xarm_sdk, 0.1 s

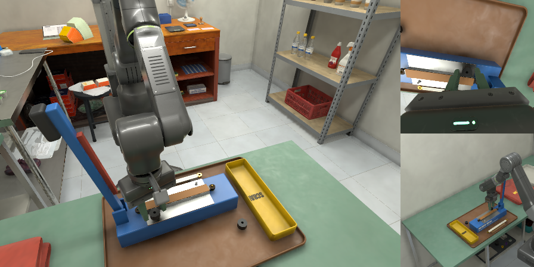R 576 -91 96, 0 0 -100, 16 -99 0, 36. Base. Camera 928 -133 573, -73 35 -59, 44 90 -1
arm.set_servo_cartesian([575.9, -90.7, 96.3, -179.9, 0.3, 9.3])
arm.set_gripper_position(276)
base.move(0.0, 0.0, 0.0)

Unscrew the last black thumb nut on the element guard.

arm.set_servo_cartesian([575.5, -90.3, 93.5, -180.0, 0.1, 9.4])
base.move(0.0, 0.1, 0.0)
